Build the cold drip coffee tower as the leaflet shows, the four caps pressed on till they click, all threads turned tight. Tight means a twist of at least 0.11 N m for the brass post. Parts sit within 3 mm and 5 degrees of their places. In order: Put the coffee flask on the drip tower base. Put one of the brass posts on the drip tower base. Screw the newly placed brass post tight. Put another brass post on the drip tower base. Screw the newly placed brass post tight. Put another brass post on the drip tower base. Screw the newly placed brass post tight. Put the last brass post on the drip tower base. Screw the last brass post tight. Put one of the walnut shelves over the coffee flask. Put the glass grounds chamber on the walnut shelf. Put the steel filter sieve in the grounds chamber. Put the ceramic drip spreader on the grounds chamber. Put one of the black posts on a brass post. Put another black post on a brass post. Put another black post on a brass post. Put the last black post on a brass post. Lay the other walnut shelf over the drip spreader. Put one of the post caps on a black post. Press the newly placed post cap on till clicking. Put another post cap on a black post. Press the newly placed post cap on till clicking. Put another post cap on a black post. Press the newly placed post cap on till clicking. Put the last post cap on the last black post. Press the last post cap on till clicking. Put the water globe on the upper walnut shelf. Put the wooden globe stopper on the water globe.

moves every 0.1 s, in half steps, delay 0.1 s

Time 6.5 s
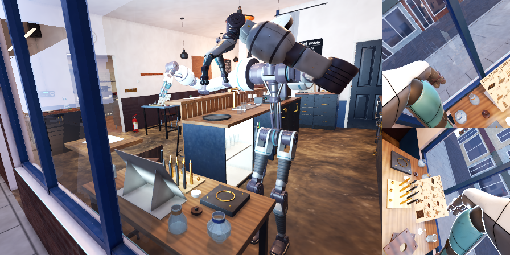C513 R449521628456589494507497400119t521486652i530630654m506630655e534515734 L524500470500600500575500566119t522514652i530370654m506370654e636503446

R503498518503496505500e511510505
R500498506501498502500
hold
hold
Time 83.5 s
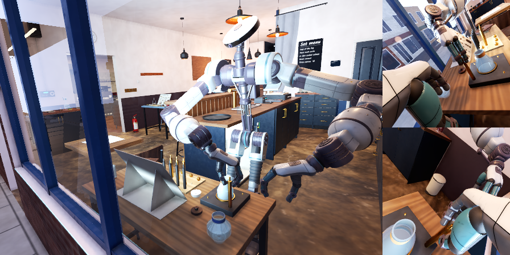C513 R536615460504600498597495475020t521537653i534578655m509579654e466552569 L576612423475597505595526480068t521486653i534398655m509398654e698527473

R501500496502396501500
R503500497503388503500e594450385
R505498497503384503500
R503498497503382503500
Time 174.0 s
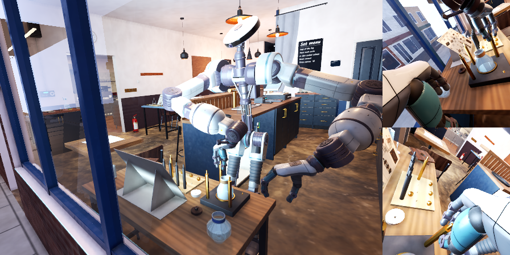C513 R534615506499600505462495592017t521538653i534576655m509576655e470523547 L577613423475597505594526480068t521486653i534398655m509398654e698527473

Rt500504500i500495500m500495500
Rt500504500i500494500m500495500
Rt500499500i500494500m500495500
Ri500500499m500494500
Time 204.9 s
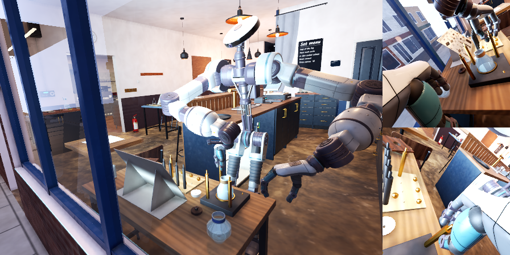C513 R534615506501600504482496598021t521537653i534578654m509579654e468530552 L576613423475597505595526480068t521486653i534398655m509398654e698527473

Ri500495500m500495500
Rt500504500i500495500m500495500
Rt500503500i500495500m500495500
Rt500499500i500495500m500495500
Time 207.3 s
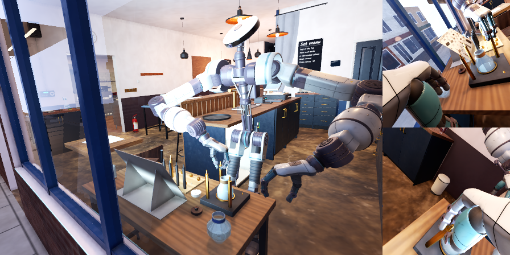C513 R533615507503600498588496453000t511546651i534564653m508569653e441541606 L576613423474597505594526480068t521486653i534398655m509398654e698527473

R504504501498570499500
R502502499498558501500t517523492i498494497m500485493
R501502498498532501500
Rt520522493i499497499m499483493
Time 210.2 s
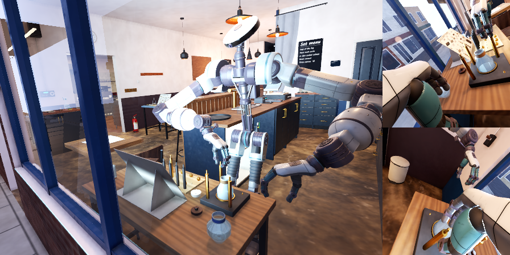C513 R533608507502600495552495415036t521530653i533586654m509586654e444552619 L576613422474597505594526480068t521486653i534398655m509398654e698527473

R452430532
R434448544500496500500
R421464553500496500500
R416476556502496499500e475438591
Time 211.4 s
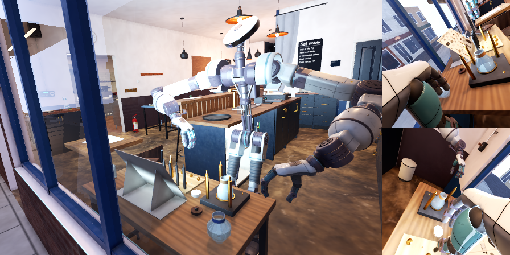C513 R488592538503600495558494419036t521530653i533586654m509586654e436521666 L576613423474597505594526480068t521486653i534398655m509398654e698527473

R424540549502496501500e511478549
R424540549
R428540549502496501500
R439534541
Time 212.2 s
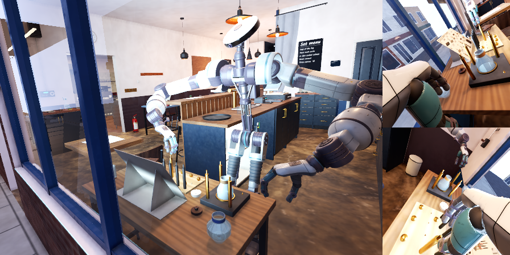C513 R460606556504600496562494421036t521530653i533586654m509586654e441516683 L576613423474597505594526480068t521486653i534398655m509398654e698527473

hold
hold
R502518501
R502536501t500502500m500498500
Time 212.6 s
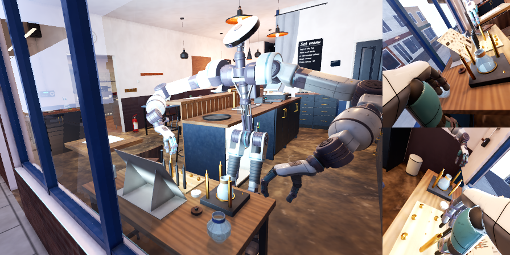C513 R460606556503600496562495421036t521530653i533586654m509586654e441517682 L576613423474597505594526480068t521486653i534398655m509398654e698527473

R502546501t500505500i500497501m500495500
R498546499
R500542500i500496500
R501532498t501504499m500498499e497508489
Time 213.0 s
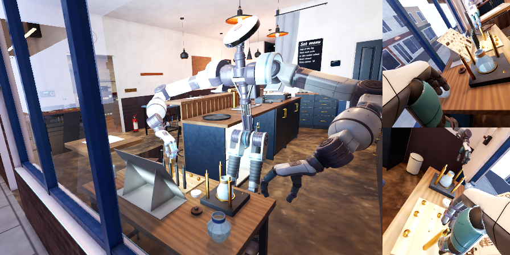C513 R460616556503600496562495421028t521534653i533584655m509582654e441521680 L576613423475597505595526480068t521486653i534398655m509398654e698527473

R500518500t501500500i500498500m500499500
Rt500499500
Rm500501501
Rt500501500i500498500m500499500
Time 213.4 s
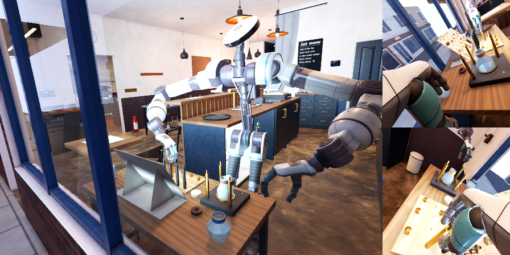C513 R461620556503600496562495421025t522535653i533582655m509581654e440521679 L576613423475597505594526480068t521486653i534398655m509398654e698527473

Rt500505500i500494500m500495500
Ri500494500
Rt500505500i500494500m500495500
Rt500504500i500494500m500495500
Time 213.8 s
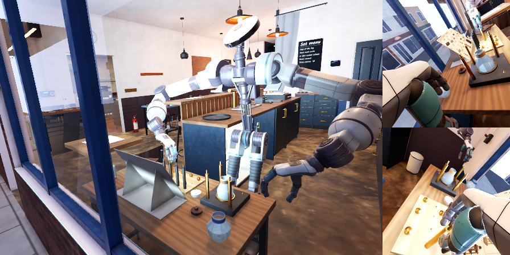C513 R461620556503600496562495421018t522538653i533577655m509577655e440521679 L576613423475597505594526480068t521486653i534398655m509398654e698527473

Rt500504500i500494500m500495500
Rt500504500i500493500m500495500
Rt499500500i500498499m500495500
Rt500507498i499496498m500498498
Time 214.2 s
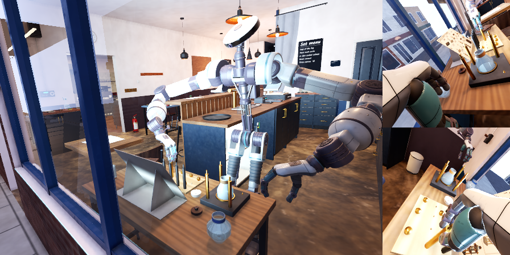C513 R461620556503600496562495421009t522541654i534571656m509572655e440521679 L576613423475597505594526480068t521486653i534398655m509398654e698527473

Rt501514495i499494497m500496497
Rt502517495i499493498m499495497
Rt501513496i499495498m499495498
Ri499494498
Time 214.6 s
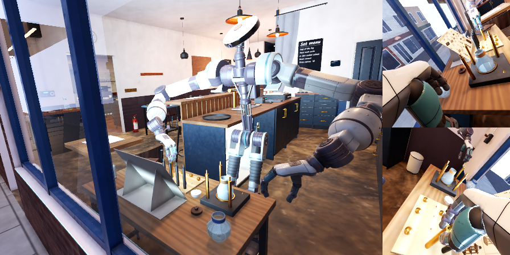C513 R461620556503600496562495421006t522544653i534569655m509572654e440521679 L576613423475597505594526480068t521486653i534398655m509398654e698527473

Rm500494497
R500500500
Rt502512496i498494498m500493497
hold
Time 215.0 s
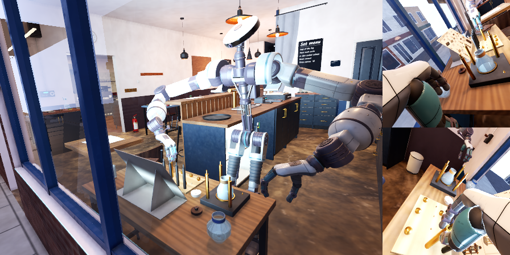C513 R461620556503600496562495421006t521544653i534569654m509572654e440521679 L576613423474597505594526480068t521486653i534398655m509398654e698527473

hold
R500484500
R504470501500498500500
R519468499500488500500
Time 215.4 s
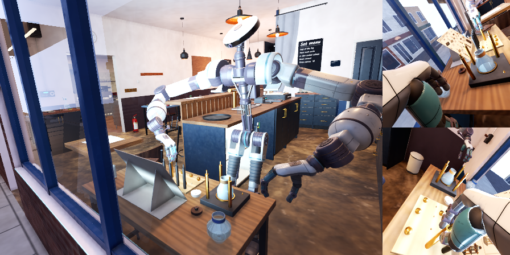C513 R461619556503600496562495421006t522544653i534569655m509571654e440521680 L576613423475597505595526480068t521486653i534398655m509398654e698527473

R540474499500476500500t501514496i499493498
R569482498502462501500t502516495i498492497m499492497
R590488498502448501500
R601492497500442500500
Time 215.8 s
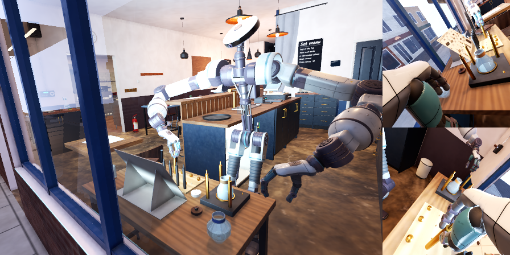C513 R469613556503600497574495433005t522544653i534569655m509571654e439521678 L576613423475597505594526480068t521486653i534398655m509398654e698527473

R602492497500440500500e486528432
R604492498502440499500e485528421
R603492495502440499500e489532412
R602492493502440499500e492536402
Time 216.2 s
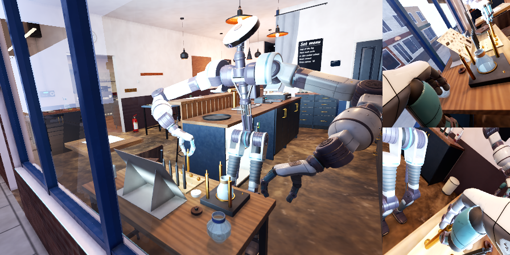C513 R491611556504600498596495471005t522544653i533569655m508571654e437527664 L576613423475597505595526480068t521486653i534398655m509398654e698527473

R600492490502440501500e495536393
R597494486502440501500e500538380
R589490477502440501500e507534369
R583490469502440499500e514532359
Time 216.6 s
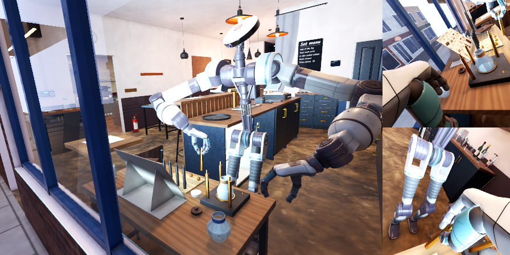C513 R513609553504600500599496516005t522544653i533569655m508571654e435535642 L576613423475597505595526480068t521486653i534398655m509398654e698527473

R578492459502440501500e523528351
R574492452502440501500e535522346
R567490444502440501500e543512346
R561492438502440501500e552506349
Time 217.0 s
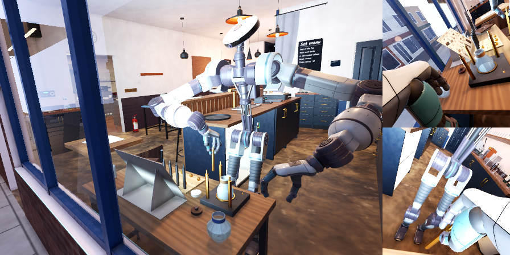C513 R531607544504600503578495563005t522544653i533569655m508571654e442541602 L576612422475597505595526480068t521486653i534398655m509398654e698527473

R557492431500442500500e562502353
R551490423500442500500e569494357
R544490417499442502500e575486363
R540490409499442502500e580472369
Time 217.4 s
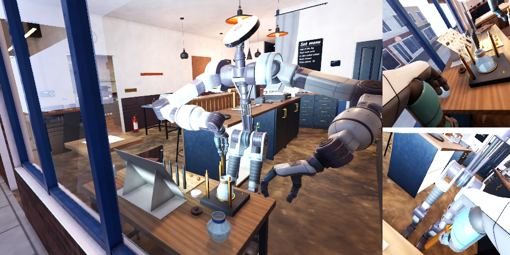C513 R541606530503600504548495588005t522544653i533569655m508571654e453541579 L576613423475597505595526480068t521486653i534398655m509398654e698527473

R539490405499440502500e583440367
R537492404498440501500e586414368
R533490403498442501500t501516495m500492496e592420386
R533490403498442501500e596478417
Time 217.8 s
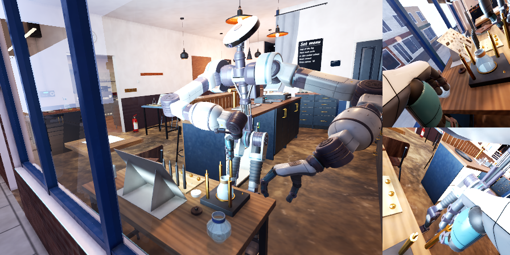C513 R549604510501600506505494600005t522544653i533569655m508571654e471530550 L576613422475597505595526480068t521486653i534398655m509398654e698527473

R533492405498442501500e596512437
R528502421498450501500
R520506435495462503500
R511518460495476503500
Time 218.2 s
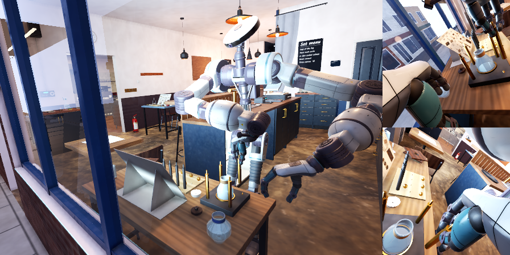C513 R557603489499600506460494592005t522544653i533569654m509571654e494526532 L576613422475597505594526480068t521486653i534398655m509398654e698527473

R505526483498488501500e520520495
R499528496e507528504
R498528499
R498516499
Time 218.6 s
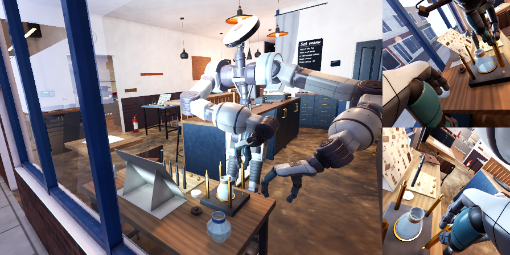C513 R558608485498600506453494588005t522544653i533569654m509571654e497530531 L577613423475597505595526480068t521486653i534398655m509398654e698527473

hold
hold
hold
R500506500
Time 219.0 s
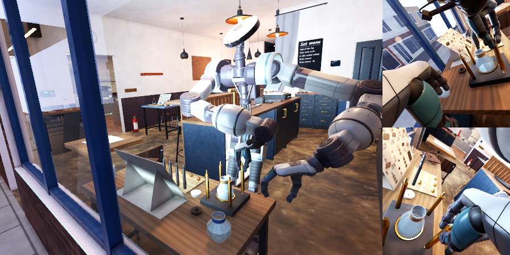C513 R558610485498600505453495588005t522544653i533569654m509571654e497531532 L576613423474597505594526480068t521486653i534398655m509398654e698527473

R498514501
R498516501e500516506
R498512499e500520508
R500510500e502518507
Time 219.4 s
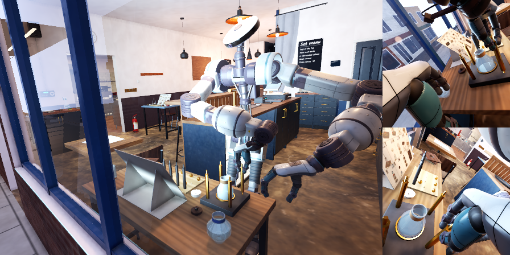C513 R557612485498600505453495588005t522544653i533569654m509571654e497534533 L576613423475597505594526480068t521486653i534398655m509398654e698527473

R499510502e500514506
R500508500e501508504
R500508500
hold
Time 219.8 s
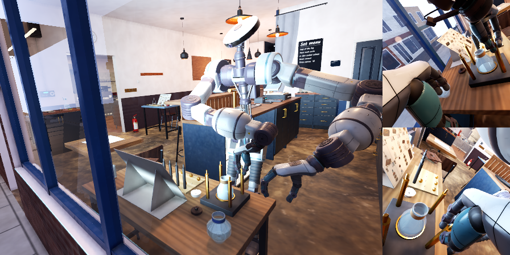C513 R557614485498600505453495588005t522544653i533569654m509571654e498536533 L576613423475597505594526480068t521486653i534398655m509398654e698527473

hold
hold
hold
R499502502t501518494i499494498
R502502501500508500500
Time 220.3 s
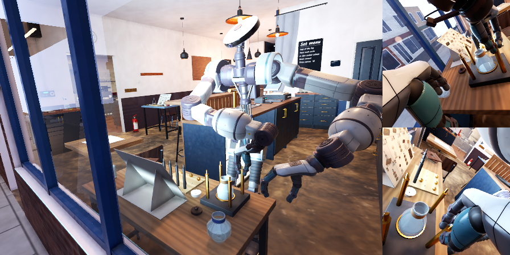C513 R558615485498600504453495588005t521543653i533568654m508570654e498536533 L576613423475597505594526480068t521486653i534398655m509398654e698527473

R501502502498548499500
R499504502498594499500
R499504502501614498500e458554548
R499502504501618498500e439540556
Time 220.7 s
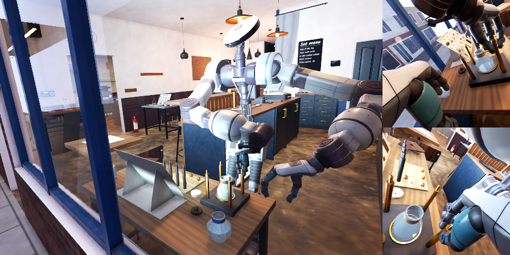C513 R558615485499600504498496600005t522544653i534568654m509571654e493544540 L576613423475597505594526480068t521486653i534398655m509398654e698527473

R499504504501620498500e424536570
R501504504499620498500
R501502502499620496500e418550602
R501502502499618496500
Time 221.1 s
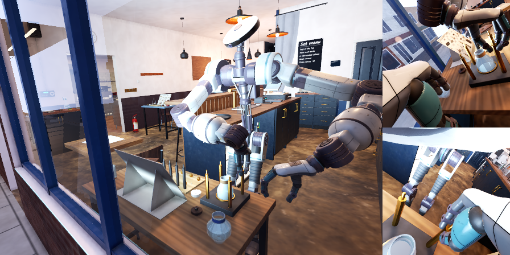C513 R558615485501600503577497564005t522543653i534568654m509570654e477552557 L576613423474597505594526480068t521486653i534398655m509398654e698527473

R501502502497610495500
R502502501497604497500
R502502501497596497500e454526591
R502502501497586497500
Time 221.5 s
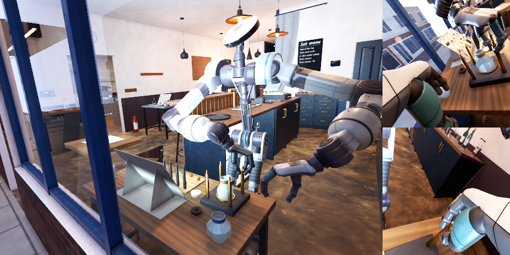C513 R558615485503600501600497497005t521544653i534568654m509571654e467559574 L576612423474597505594526480068t521486653i534398655m509398654e698527473

R502502499497580497500
R504502499497578497500
R504502499496578499500
R504502499496580501500
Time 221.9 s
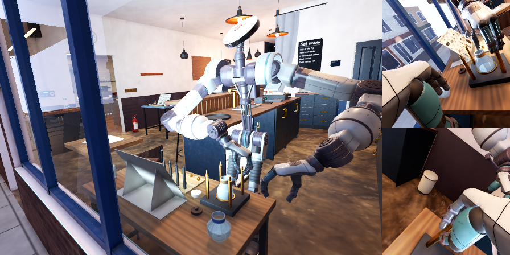C513 R558615486504600498579496439005t521544653i534568654m509571654e463564588 L576613423474597505594526480068t521486653i534398655m509398654e698527473

R502502499498586501500
R503502497498592501500
R503502497498586501500t500512496i499496498m500495498
R503502497498550501500t500503500i500499500m500499500
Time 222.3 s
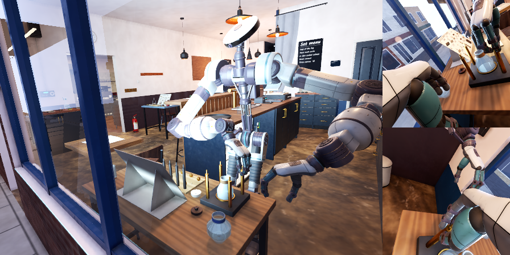C513 R558615485502600497527496404005t521543653i534568654m509571654e474581597 L576612423474597505594526480068t521486653i534398655m509398654e698527473

R501502496497516503500t500499500i500501500m500501500
hold
R501502498499500502500t501500499i500502500m500501500
Ri500502500m500502500
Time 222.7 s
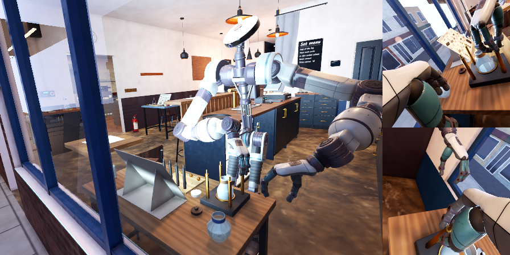C513 R558615485501600495505495400009t521541653i534569654m509572654e482587599 L576612423475597505594526480068t521486653i534398655m509398654e698527473

Rt500498500i500505500m500504500
Rt500495500i500509500m500506500
hold
hold
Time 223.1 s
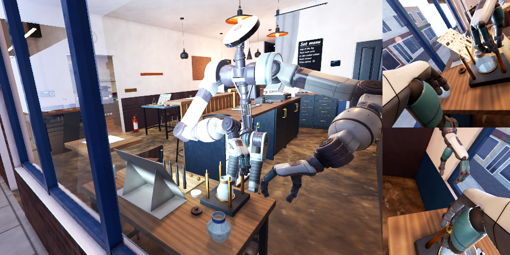C513 R558615485500600495505495400016t521538653i534574654m509576654e482587599 L576613423474597505594526480068t521486653i534398655m509398654e698527473

R500500500500488500500t500501500
R499500502500450500500
R495500503502416501500
R492498500501408498500
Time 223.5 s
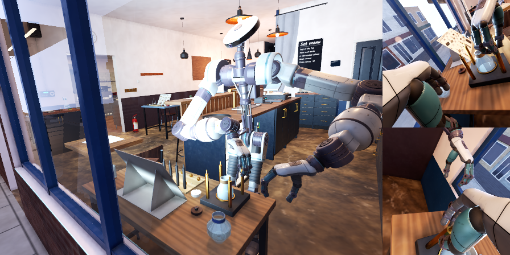C513 R559615485500600495530496405021t521537653i534579654m509578654e472578596 L577612423474597505594526480068t521486653i534398655m509398654e698527473

R494498498501414496500
R497498497503420497500
R499498498503420497500
R499498498503420497500
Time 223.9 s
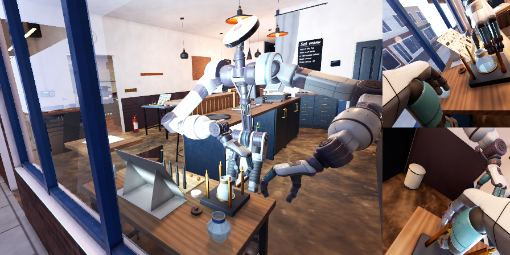C513 R558615485502600496576496435021t521537653i534579654m509578654e462564589 L576613423475597505595526480068t521486653i534398655m509398654e698527473

R499498498502418499500
R499498498502412499500
R501500496502406499500
R503500497504398499500
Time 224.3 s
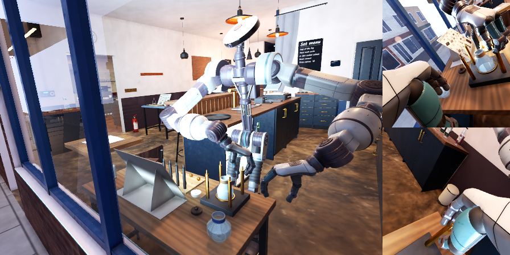C513 R557615485504600498600496492021t521537653i534579654m509578654e464555575 L576613423475597505595526480068t521486653i534398655m509398654e698527473

R505498497504390501500
R505498497503384503500
R505498497503384503500e587452395
R504498499503384503500
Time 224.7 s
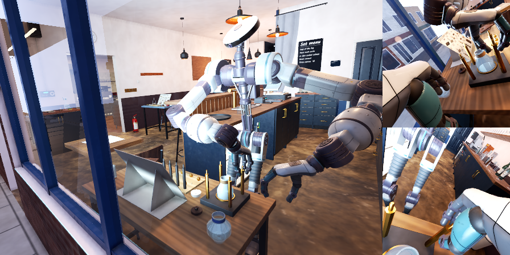C513 R558615485504600502574496567021t521537653i534579654m509578654e478549554 L576613422475597505595526480068t521486653i534398655m509398654e698527473

R504498499501382504500e578448420
R506498500501382504500
R504498501501386504500
R503498503501420504500t500504500i500497500m500497500
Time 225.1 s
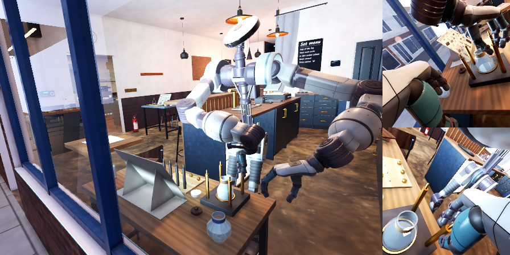C513 R558615485501600504496496600021t521537653i534579654m509578654e494539537 L576613423475597505595526480068t521486653i534398655m509398654e698527473

R502498501501464504500t500505500i500496500m500496500
Ri500496500
R498500499t500504500i500496500m500496500
Rt500504500i500496500m500496500
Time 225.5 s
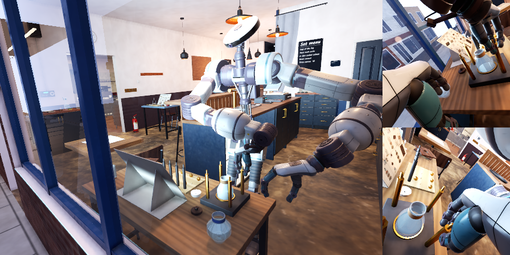C513 R558615485498600504461495592013t521541653i534575654m509575654e498535533 L576613423475597505594526480068t521486653i534398655m509398654e698527473

Rt500499500i500495500m500496500
Ri499500500m500496500
Rt501503499i499499499m501500500
Rt501511497i499496498m500498498
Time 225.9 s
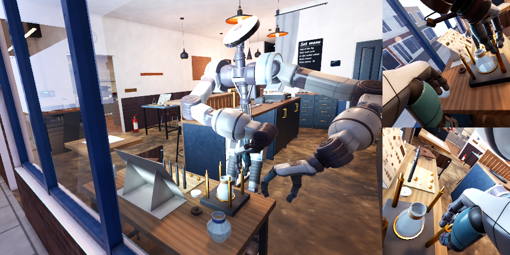C513 R558615485498600504461495592010t521541653i534573655m509570654e498535533 L576613423474597505594526480068t521486653i534398655m509398654e698527473

Rt502515496i499493498m500496497
R500500500m499495497
R500500500500502500500i499493498
R499502502500534500500
R498504501500580500500m500496499
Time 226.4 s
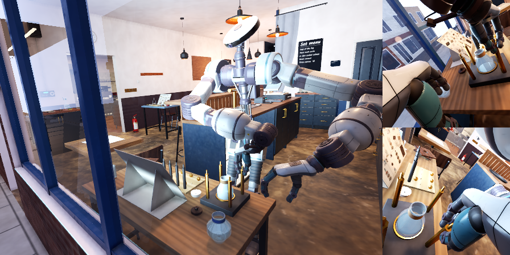C513 R558615485498600504464495593006t521545653i534572655m508570653e498537534 L576613423474597505594526480068t521486653i534398655m509398654e698527473

R496506501501608498500i498492497
R496504501499616498500t502514495i498492497m500496499
R495504503499616498500t502516495i498491497e429552576
R497504503501616498500t502517494i498490497m500495498
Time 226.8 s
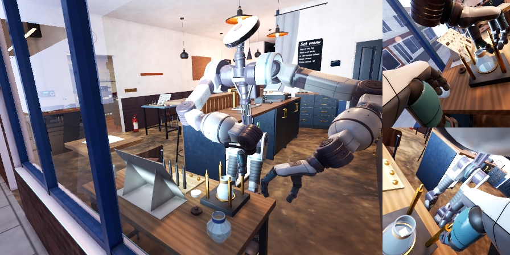C513 R558615484501600504531496595005t521545653i534572654m509569653e490546543 L576613422475597505594526480068t521486653i534398655m509398654e698527473

R497504503499618498500e418550600
R497504503499616498500
R498504506499610496500
R499504504497604495500e441536606
